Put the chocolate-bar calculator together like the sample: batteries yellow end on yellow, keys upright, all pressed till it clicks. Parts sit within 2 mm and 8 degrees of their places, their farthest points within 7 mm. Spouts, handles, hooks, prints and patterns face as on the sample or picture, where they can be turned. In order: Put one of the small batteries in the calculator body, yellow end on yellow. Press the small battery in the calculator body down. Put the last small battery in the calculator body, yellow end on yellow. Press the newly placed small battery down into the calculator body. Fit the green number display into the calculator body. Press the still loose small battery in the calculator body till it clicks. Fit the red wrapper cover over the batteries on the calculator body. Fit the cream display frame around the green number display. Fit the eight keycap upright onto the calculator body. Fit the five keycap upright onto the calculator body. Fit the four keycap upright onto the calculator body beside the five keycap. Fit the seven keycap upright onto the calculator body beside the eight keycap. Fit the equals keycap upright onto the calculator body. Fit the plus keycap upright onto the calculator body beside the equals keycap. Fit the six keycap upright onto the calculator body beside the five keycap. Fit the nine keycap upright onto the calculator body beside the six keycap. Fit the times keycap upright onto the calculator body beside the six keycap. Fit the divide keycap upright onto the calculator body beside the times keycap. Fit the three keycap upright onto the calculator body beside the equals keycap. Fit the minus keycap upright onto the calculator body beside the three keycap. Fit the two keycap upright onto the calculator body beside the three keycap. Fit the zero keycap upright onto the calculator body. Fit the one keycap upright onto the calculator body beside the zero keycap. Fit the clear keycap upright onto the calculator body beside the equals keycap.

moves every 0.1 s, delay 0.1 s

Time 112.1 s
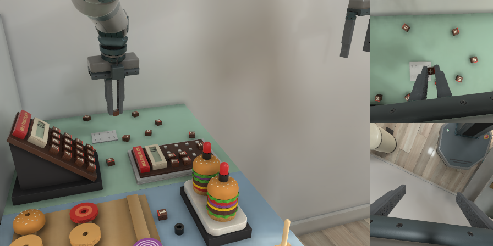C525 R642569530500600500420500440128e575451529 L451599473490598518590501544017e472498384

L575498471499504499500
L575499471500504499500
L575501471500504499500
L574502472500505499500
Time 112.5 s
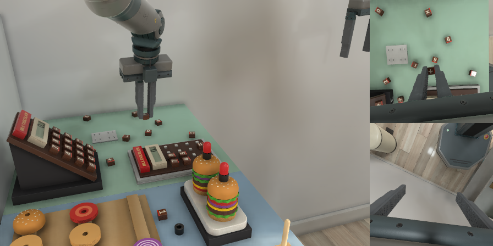C525 R642569530500600500420500440128e575451529 L475598465491598518592501539017e473497375

L573505472500505499500
L570510473500505499500
L559516477500504500500
L545519483500503500500
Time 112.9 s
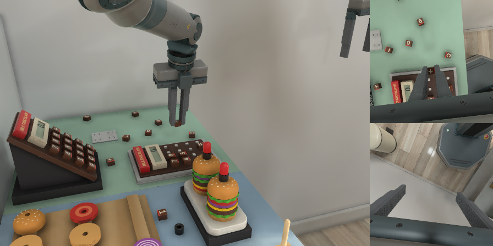C525 R642569530500600500420500440128e575451529 L497600456493598519594500534017e476501370

L528516490
hold
hold
hold
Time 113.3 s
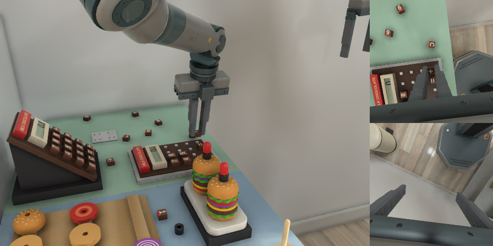C525 R642569530500600500420500440128e575451529 L509605452493598519595500532017e479506369

hold
hold
L501505500e499500504
L500511500
L500516500
